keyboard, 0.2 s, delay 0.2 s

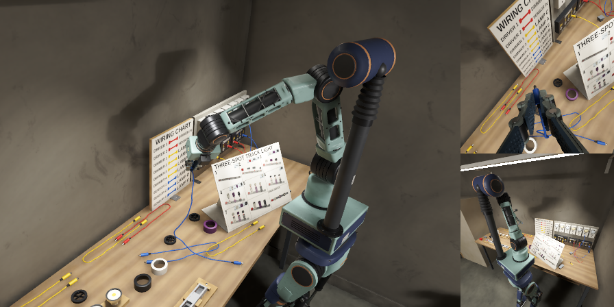R -68 658 1095, -24 79 56, 94 4 34, 10. Base. Camera 1036, 5 48 88, 99 -10 0

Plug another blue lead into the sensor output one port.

> a17 r41 w3 i2 q8 j1 x10
